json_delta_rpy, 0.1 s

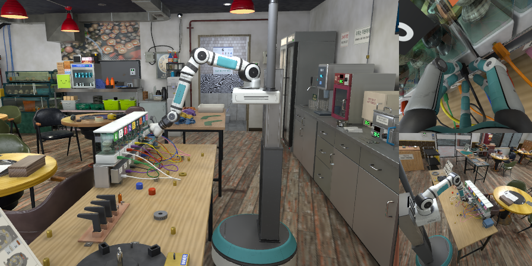R 730 221 969, 80 3 -60, -60 -2 -80, 34, tips 0 -24 147, 23 -8 146, 15 20 146, -15 20 147, -24 -7 146. Base. Camera 138 2084 1418, 12 -97 -21, -99 -12 -1

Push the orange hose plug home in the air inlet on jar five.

{"arm": {"position": {"x": -1.4, "y": -0.4, "z": 6.7}, "rotation": {"roll": 0.0, "pitch": 0.1, "yaw": -1.0}}}
